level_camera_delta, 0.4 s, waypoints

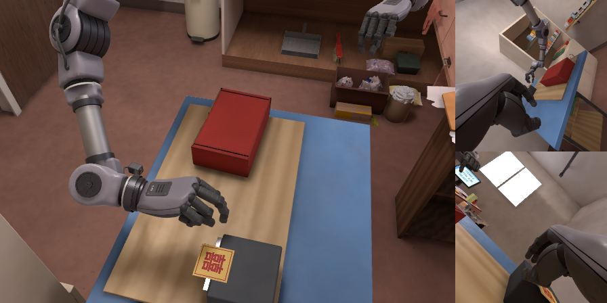R -23 592 360, 70 68 -22, 70 -72 1, 19, tips 15 30 124, 22 63 126, 5 63 125, -11 40 66, -27 38 59. L 358 535 816, -20 85 -49, 74 46 50, 11, tips 15 -28 124, 22 -65 125, 5 -43 74, -11 -40 66, -27 -38 60. Base. Camera 1515, 0 75 66, 100 0 0

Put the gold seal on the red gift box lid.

R455510454508521501500t501500500i500500499m500500500r500500500l500500499 L500501500t500500500i500500500m500500499r500500500l500500500
